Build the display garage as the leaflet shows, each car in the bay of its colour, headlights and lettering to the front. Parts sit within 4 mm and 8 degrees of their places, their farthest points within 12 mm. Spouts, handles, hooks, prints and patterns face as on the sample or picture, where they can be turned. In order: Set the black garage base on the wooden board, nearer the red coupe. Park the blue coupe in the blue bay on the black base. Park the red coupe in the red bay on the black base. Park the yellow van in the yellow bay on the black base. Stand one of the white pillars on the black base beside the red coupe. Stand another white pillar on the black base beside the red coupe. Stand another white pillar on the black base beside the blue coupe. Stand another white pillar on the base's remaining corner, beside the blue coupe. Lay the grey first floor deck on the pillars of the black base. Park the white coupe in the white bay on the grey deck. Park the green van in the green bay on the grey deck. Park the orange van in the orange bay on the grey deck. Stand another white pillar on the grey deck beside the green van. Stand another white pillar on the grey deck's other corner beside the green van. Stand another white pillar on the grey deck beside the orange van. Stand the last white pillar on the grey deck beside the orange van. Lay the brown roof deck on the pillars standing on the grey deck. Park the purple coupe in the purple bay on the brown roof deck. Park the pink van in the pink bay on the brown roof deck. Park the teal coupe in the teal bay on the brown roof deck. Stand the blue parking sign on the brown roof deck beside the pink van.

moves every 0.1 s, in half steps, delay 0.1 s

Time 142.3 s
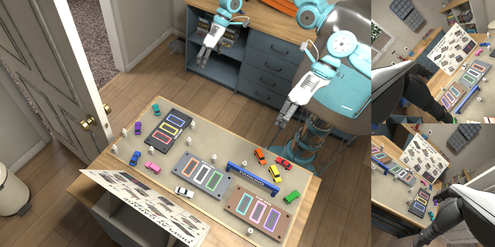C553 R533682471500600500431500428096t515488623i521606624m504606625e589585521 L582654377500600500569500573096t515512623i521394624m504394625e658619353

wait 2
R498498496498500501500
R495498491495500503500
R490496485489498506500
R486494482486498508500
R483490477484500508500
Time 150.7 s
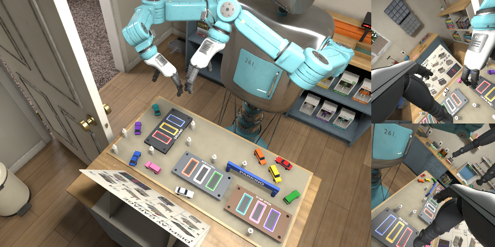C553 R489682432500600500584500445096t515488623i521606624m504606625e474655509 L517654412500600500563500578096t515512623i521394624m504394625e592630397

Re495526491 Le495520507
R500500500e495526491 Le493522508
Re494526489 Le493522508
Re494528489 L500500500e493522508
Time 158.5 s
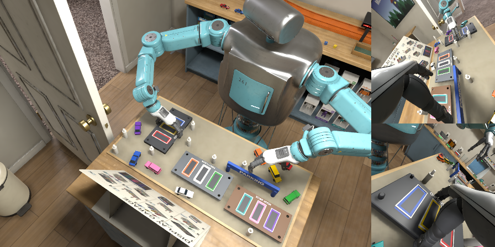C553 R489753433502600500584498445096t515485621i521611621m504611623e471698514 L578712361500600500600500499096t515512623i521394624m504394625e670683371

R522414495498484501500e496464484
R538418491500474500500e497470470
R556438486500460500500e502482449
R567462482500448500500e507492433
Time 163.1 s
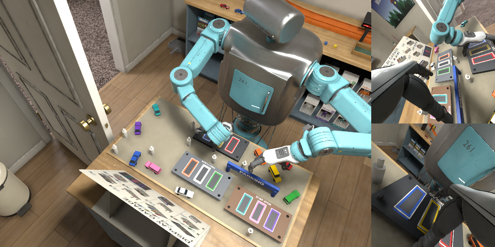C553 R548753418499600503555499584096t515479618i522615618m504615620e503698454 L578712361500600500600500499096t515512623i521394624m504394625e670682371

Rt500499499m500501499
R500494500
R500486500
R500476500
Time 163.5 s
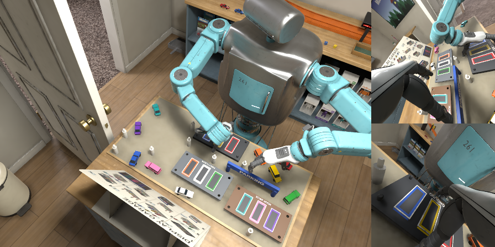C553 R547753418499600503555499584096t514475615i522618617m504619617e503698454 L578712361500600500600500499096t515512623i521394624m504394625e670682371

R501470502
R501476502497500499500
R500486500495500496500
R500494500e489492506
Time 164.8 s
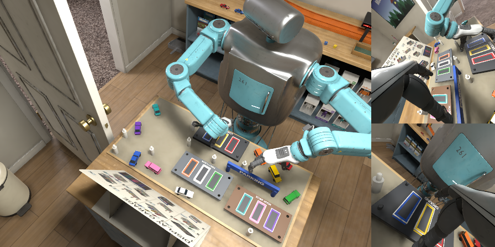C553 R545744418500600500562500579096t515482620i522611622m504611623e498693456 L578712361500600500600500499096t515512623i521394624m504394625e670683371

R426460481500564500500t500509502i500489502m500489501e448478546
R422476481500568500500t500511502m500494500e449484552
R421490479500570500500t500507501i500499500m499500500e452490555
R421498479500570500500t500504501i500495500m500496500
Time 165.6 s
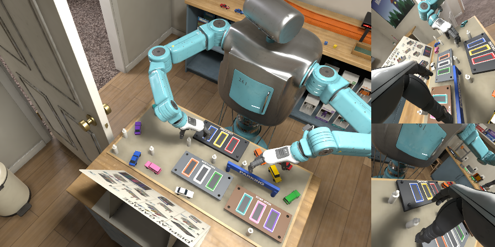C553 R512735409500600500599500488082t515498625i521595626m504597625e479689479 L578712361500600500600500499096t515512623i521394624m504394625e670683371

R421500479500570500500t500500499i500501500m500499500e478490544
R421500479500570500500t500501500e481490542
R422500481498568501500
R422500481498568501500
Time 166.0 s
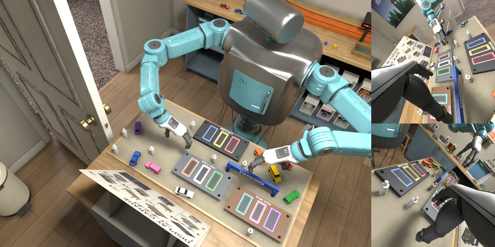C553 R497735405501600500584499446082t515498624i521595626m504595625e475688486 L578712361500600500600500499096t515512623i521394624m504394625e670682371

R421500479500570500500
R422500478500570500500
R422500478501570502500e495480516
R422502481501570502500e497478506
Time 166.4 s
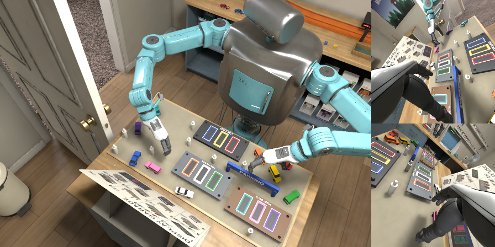C553 R480735401501600500547499412082t515498625i521596626m504595625e473686492 L578712361500600500600500499096t515512623i521394624m504394625e670682371

R421502479500570500500e500480500
R423510480500568500500
R431524480498564501500
R441534484498554501500
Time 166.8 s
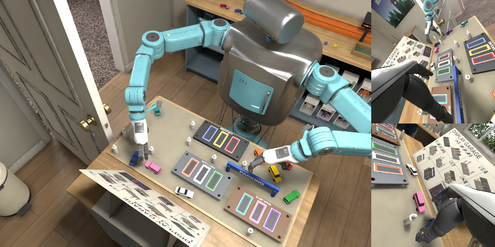C553 R464736397501600500499500400082t515498625i521596626m504595625e473682491 L578712361500600500600500499096t515512623i521394624m504394625e670682371

R459534488500538500500
R476524493501524502500
R489512497
hold
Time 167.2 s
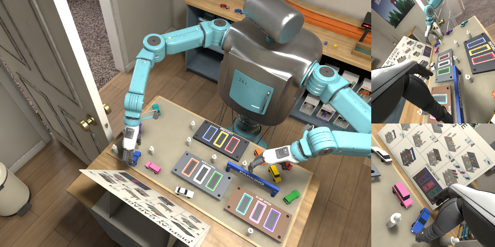C553 R454742394501600500469500405082t515498625i521596626m504595625e474684488 L578712361500600500600500499096t515512623i521394624m504394625e670682371

hold
hold
hold
R501520502
R501538502
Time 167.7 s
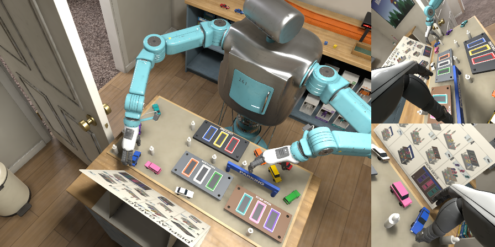C553 R454744394500600500468500405082t515498625i521596626m504595625e475684488 L578712361500600500600500499096t515512623i521394624m504394625e670682371

R501544502
R500536500
R500528500
R500520500e502504495
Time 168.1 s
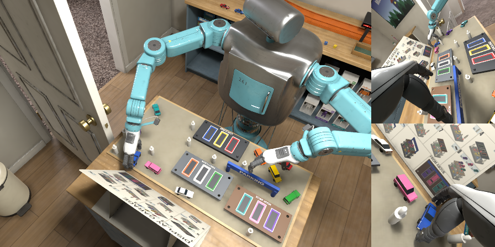C553 R454751395500600500468500405082t515498625i521596626m504595625e475688487 L578712361500600500600500499096t515512623i521394624m504394625e670682371

R502512499
hold
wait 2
Rt500504500i500495500m500495500
Rt500510500i500490500
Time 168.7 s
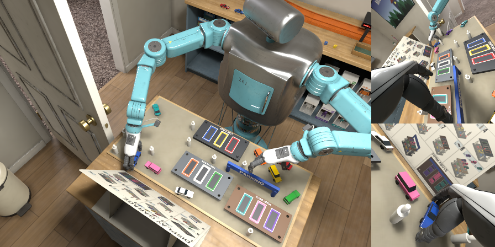C553 R454754395500600500468500405082t515498625i521596626m504595625e475688487 L578712361500600500600500499096t515512623i521394624m504394625e670682371

Ri500496500m500495500
Rt500503500i500496500m500495500
Rt500499500i500499500m500499500
Rt500503500i500496500m500499500
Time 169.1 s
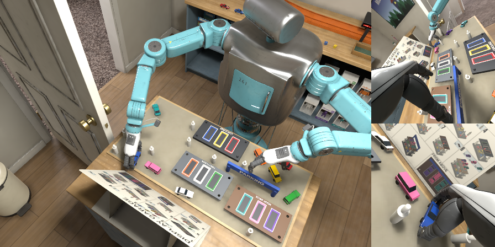C553 R454753395500600500468500405070t515504625i521589625m504589625e475688487 L578712361500600500600500499096t515512623i521394624m504394625e670682371

Rt500507500i499495500m500499500
Rm500498500
R498494501t500508500i500494500m500497500
R498482501
R503462501m500496500
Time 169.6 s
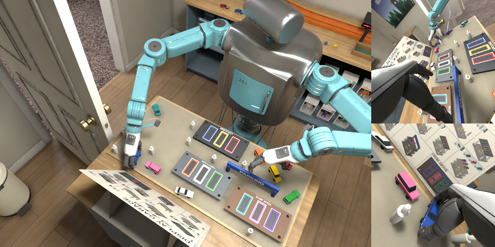C553 R454753395500600500468500405068t515505625i521588625m504589625e475688487 L578712361500600500600500499096t515512623i521394624m504394625e670682371

R508438502m500497500
R525422509500502500500
R552422520502504499500e490448532
R581436532502508499500e489450540
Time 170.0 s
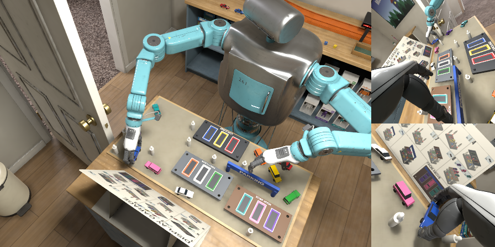C553 R458740396500600500467500405068t515505625i521588625m504589625e473680491 L578712361500600500600500499096t515512623i521394624m504394625e670682371

R606460541500510500500e491460539
R618482546500510500500e494476531
R622492546501512497500e499482514
R622500546501512497500e501488502
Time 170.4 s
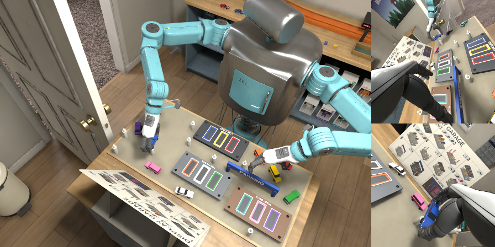C553 R477732403499600499462499408068t515505625i521588625m504589625e472674497 L578712361500600500600500499096t515512623i521394624m504394625e670682371

R624500545502512499500e504490486
R625502547502510499500e508490473
R624500545502510499500e515490456
R624510545502512499500e520494439
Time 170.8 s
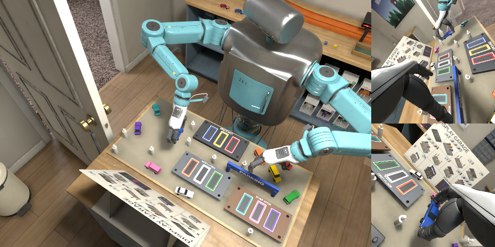C553 R502732413500600500454500411068t515505625i521588625m504589625e473672495 L578712361500600500600500499096t515512623i521394624m504394625e670683371

R622526546502512499500e532508419
R611544543502510499500e538520414
R593558534499508498500e541536419
R565556524499506498500e535540438
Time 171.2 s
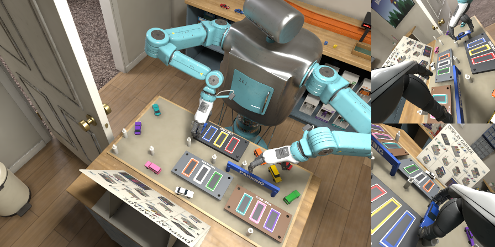C553 R530738423500600500447500415068t515505625i521588625m504589625e481675476 L578712361500600500600500499096t515512623i521394624m504394625e670682371

R534544513502504499500
R512526505
R503510501
hold
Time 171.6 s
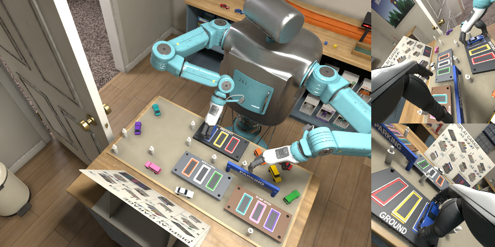C553 R537746425500600500445500417068t515505625i521588625m504589625e484680471 L578712361500600500600500499096t515512623i521394624m504394625e670682371

hold
hold
R499502498
R496504497500502500500
R496504497
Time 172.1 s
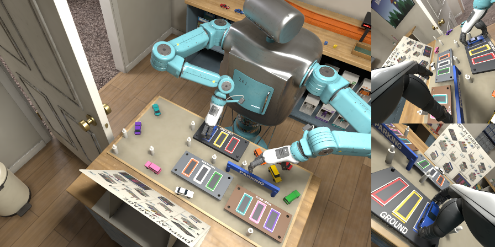C553 R537746425500600500445500417068t515505625i521588625m504589625e484680471 L578712361500600500600500499096t515512623i521394624m504394625e670682371

R497504499
R500506500
R500508500
R500508500
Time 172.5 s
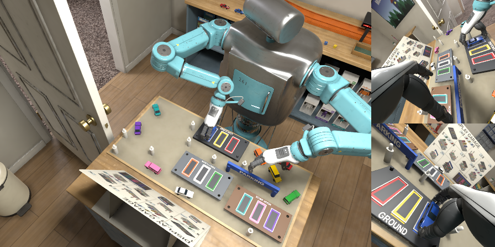C553 R536748425500600500444500417068t515505625i521588625m504589625e484681471 L578712361500600500600500499096t515512623i521394624m504394625e670682371

R500506500
R500504500
Rt501508500
R500502500
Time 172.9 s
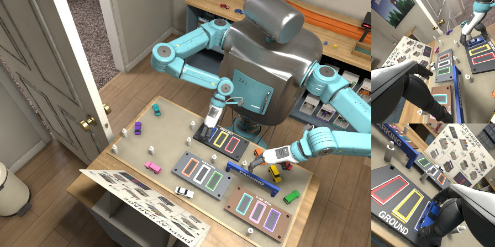C553 R536749425500600500444500417068t515505625i521588625m504589625e484682471 L578712361500600500600500499096t515512623i521394624m504394625e670682371

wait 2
Rt501506500i499496500
R500500500499500498500t500502500i500499500m500499500
Rt500499500i500501500m500501500
Rt500499500i500501500m500502500
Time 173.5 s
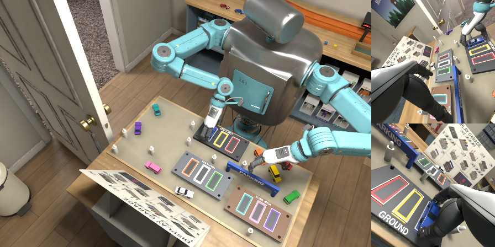C553 R536749425501600500444500417069t516504624i521588625m504589625e484682471 L578712361500600500600500499096t515512623i521394624m504394625e670682371

Rt500498500i500502500m500502500
Rt500498500i500503500m500503500
Rt500496500i500504500m500504500
Rt500497500i500504500
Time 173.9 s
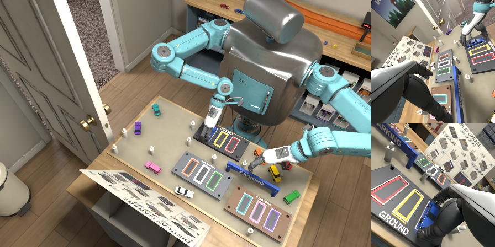C553 R536749425501600500444500417074t515502624i521591625m504592625e484682471 L578712361500600500600500499096t515512623i521394624m504394625e670682371

L501502502500502500500t500498501i500502501m500503500
R500494500 L508512507500506500500t500492501i500508501m500508500
R500484500 L518526513500510500500t500497501i500503501m500501500
R498468501 L535542527500522500500t500485503i500510502m500506500
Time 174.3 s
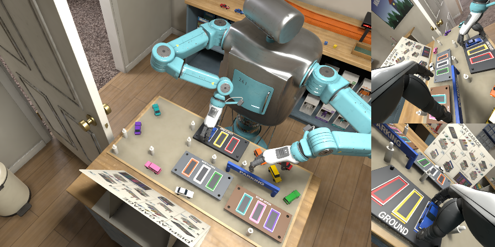C553 R536748425501600500444500417079t515500624i521594625m504594625e484682471 L579714362500600500600500496093t515507624i521400626m504399625e671683371

R494454501 L552554542500532500500t500496500i500504500
R479440500500496500500e486454528 L568562554500542500500
R462432500500492500500e476448552 L578568560500548500500t500501499i500498499
R439426505500488500500e463452583 L582570565502552499500t500486501i500509501m500507500
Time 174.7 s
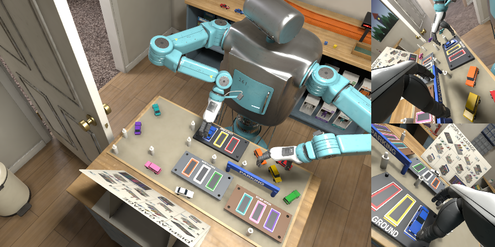C553 R533738425501600500445500416079t515500624i521594625m504594625e482676474 L591725371500600499596500472083t516501625i521405626m504403625e681685377

R421426513500486500500e457458611 L581568566502552499500t500497500i500502500m500502500
R410426523500484500500 L572562559502546499500t500504499i500499499
R406424532500480500500 L559552548500540500500m500497500
R410426544501480502500 L541536535500528500500
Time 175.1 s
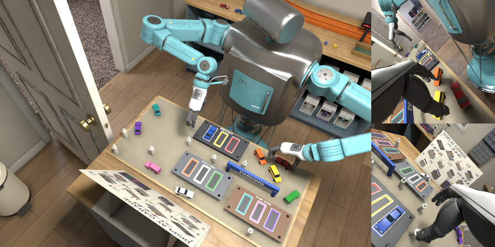C553 R517722428501600500455500411079t515500624i521594625m504594625e473667496 L607739384500600500581500441078t515499625i521406626m504405625e692684386

R416426554501480502500 L526522523499518498500t500502500m500499500
R424426566501480502500 L512510510i500499500
R434430572500480500500
R446440570500484500500 L502500499502500499500
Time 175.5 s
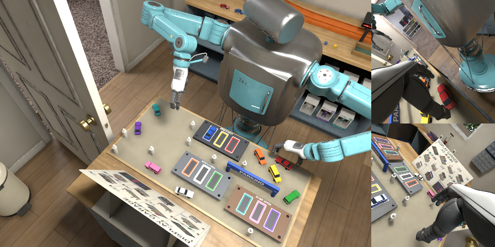C553 R500706441501600500468500405079t515500624i521594625m504594625e472667525 L612743388500600499573500432084t515502624i521404625m504404625e695683389

R461452562501486502500
R476468545501490502500
R486482525
R493492513503498501500
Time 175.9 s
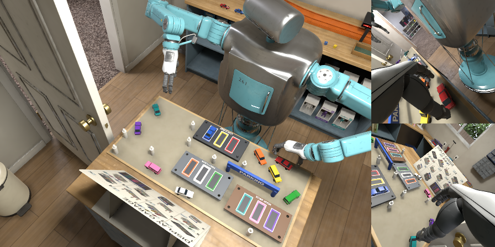C553 R493697452501600499477499403079t515500624i521594625m504594625e475671542 L612743388500600500573500432084t515502625i521404625m504404625e695683388

R497498504
hold
hold
hold
L499520503
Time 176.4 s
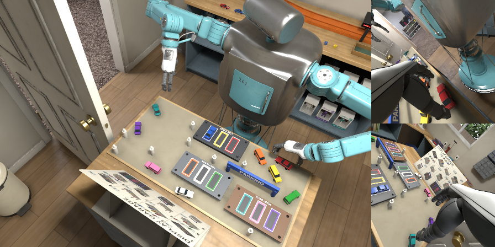C553 R492697453500600500477500403079t515500624i521594625m504594625e476671543 L612743388500600500573500432084t515502625i521404625m504404625e695683388

L497538504
L499544503
L500536500
L500528500
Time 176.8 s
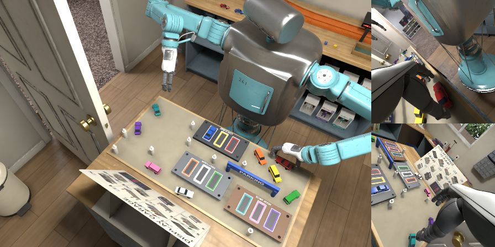C553 R492697453500600500477500403079t515500624i521594625m504594625e476671543 L612749388500600500573500432084t515502625i521404625m504404625e694684387

L500520500
L500510500
L500504500
hold
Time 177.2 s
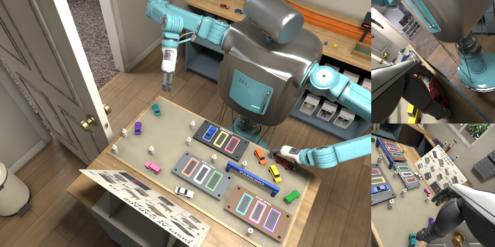C553 R492697453500600500477500403079t515500624i521594625m504594625e476671543 L612754389500600500573500432084t515502625i521404625m504404625e693685387

hold
Lt500495500i500506500m500505500
Lt500490500
Li500506500
Lt500496499i500506500m500505500
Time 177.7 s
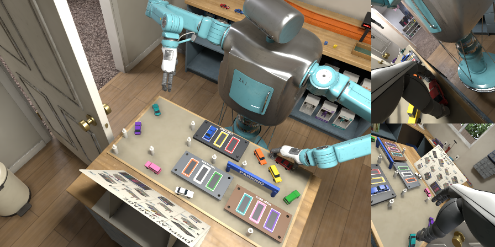C553 R492697453500600500477500403079t515500624i521594625m504594625e476671543 L612754389500600500573500432075t515497625i521409625m504406625e693685387

Lt500496500m500505500
Lt500501500i500501500m500505500
Lm500505500
Lm500505500
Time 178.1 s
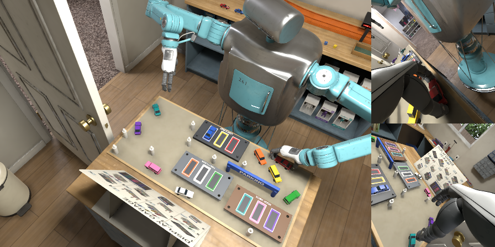C553 R492697453500600500477500403079t515500624i521594625m504594625e476671543 L612754389500600500573500432072t515496624i521411625m504409625e693685387

Lt500497500i500502500m500500501
Lt500493500i500505500m500501500
Lt500490500i500507500m500502500
hold
L500496500500502500500t501491500i500507500m500504500
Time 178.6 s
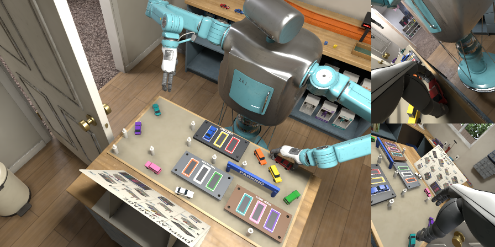C553 R492697453500600500477500403079t515500624i521594625m504594625e476671543 L612754389500600500573500432069t515495624i521412625m504410625e693685387

L498484501t501491500i499508500
L487464505500510500500
L466446513499524498500m500502500
L444444523497542499500
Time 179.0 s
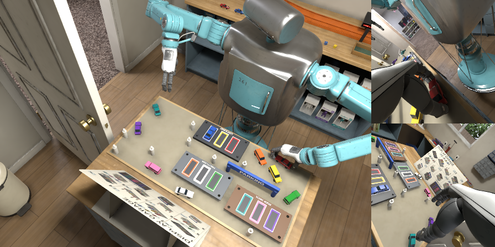C553 R492697453500600500477500403079t515500624i521594625m504594625e476671543 L611750389500600500571500430068t515495624i521412625m504411625e692685386

L423458530500558500500e399530425
L408476536500568500500e365534418
L403490539500572500500e343534427
L404498540500572500500e336530447
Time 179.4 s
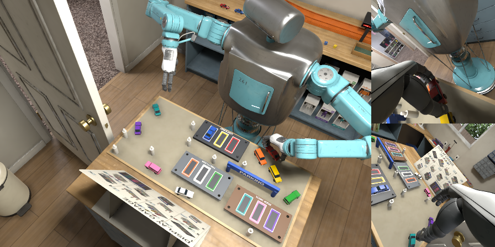C553 R492697453500600500477500403079t515500624i521594625m504594625e476671543 L596741395500600500539500408068t515495624i521412625m504411625e673691372

L404500540500572500500e331522468
L404500540500572500500e328516488
L402500541500572500500e329510507
L411506537501566502500e349506522
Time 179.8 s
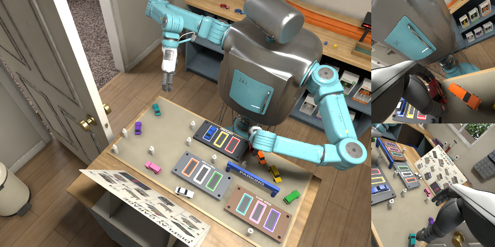C553 R492697453500600500477500403079t515500624i521594625m504594625e476671543 L576741403500600500487500401068t515495624i521412625m504411625e637696365

L427516532501556502500e378506531
L451526522498538501500
L473528512498520501500
L490520503
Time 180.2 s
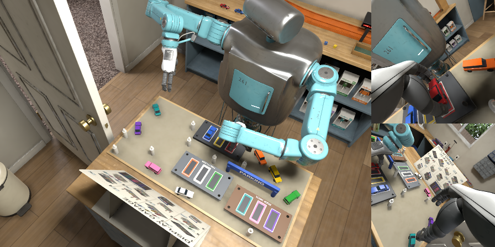C553 R492697453500600500477500403079t515500624i521594625m504594625e476671543 L560744410500600500449500414068t515495624i521412625m504411625e611698371

L498510501
L500502500
L500500500500500500500
hold
